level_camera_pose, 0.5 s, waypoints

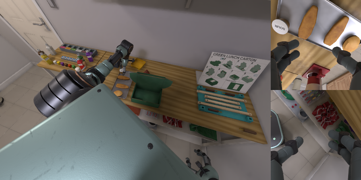R 324 656 -21, 4 80 60, 78 -40 49, 47, tips 0 -33 145, 12 31 147, -12 32 146. L -112 615 604, -23 97 -1, 17 3 -98, 63, tips 0 40 145, 12 -39 146, -12 -39 147. Base. Head 46 57. Camera 766, 0 84 55, 100 0 0
R581664245504580560578460549047t500500500i500500500m500500500 L472654401477597499517503402063t500500500i500500500m500500500 B500500500 E500500

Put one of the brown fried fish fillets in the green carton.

R581664245504580560578460549048 L474666408473596505481500402063m500499500
